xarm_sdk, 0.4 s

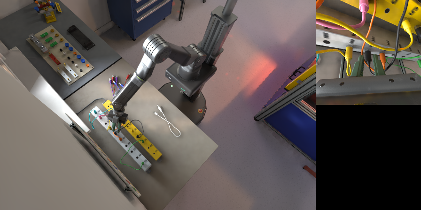R 709 -28 111, 55 32 -77, -50 87 1, 21. Base. Camera 808 355 1302, -31 -25 -92, -71 71 5
arm.set_servo_cartesian([708.6, -28.2, 110.5, 179.6, 39.7, -150.4])
arm.set_gripper_position(164)
base.move(0.0, 0.0, 0.0)

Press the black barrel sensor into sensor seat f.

arm.set_servo_cartesian([718.4, -22.9, 97.8, 179.7, 39.8, -150.3])
base.move(-0.1, 0.1, 0.0)
